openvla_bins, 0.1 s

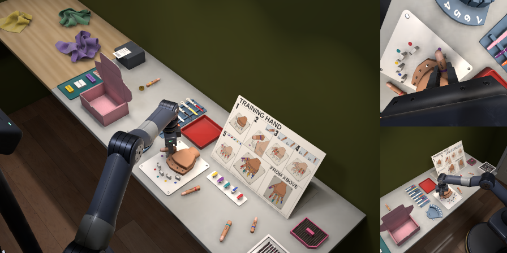R -82 91 1848, 1 69 72, -14 -71 69, 18. Base. Camera 1444, -1 -70 -72

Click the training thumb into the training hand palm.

128 131 131 128 128 128 0 128 128 128
